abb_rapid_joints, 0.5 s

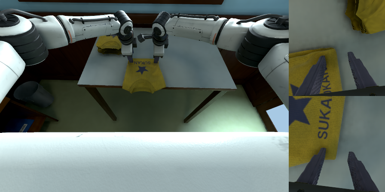R joints 87 10 -102 58 74 -63 -33, 673 -72 804, 40 -2 -91, 91 -3 40, 50. L joints 88 10 -105 57 78 -60 -38, 677 79 804, 40 -1 -92, 92 -3 40, 50. Torso joints 302. Base. Head 0 60. Camera 137 0 1254, 50 0 -87, 0 -100 0
T_ROB_R: MoveAbsJ [86.6,9.5,-102.2,57.7,73.6,-63.2,-32.9], vmax, fine, tool0;
T_ROB_R: g_MoveTo 50.4;
T_ROB_L: MoveAbsJ [88.1,10.4,-105.0,57.2,78.0,-60.4,-38.4], vmax, fine, tool0;
T_ROB_L: g_MoveTo 49.9;
Set_torso [302.3];
Set_base [0.0,0.0,0.0];
Set_head [-0.1,60.1];

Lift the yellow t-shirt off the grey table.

T_ROB_R: MoveAbsJ [88.8,10.5,-103.6,60.7,71.5,-61.7,-29.5], vmax, fine, tool0;
T_ROB_L: MoveAbsJ [89.8,11.6,-105.3,60.3,74.7,-59.2,-35.1], vmax, fine, tool0;
Set_torso [304.9];
